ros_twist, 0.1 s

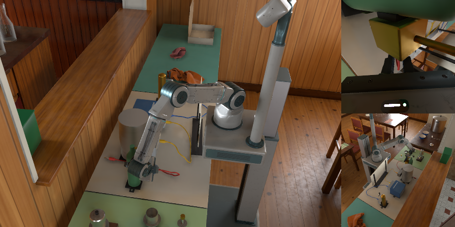R 391 302 871, -20 -69 -70, 0 -72 70, 16. Base. Camera 174 1399 2045, 11 -80 -60, -99 -15 3

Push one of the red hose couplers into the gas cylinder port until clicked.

twist: {linear: {x: 0.000, y: 0.000, z: 0.000}, angular: {x: 0.00, y: 0.00, z: 0.00}}
gripper: {position: 0.036}
cmd_vel: {linear: {x: 0.000, y: 0.000}, angular: {z: 0.00}}
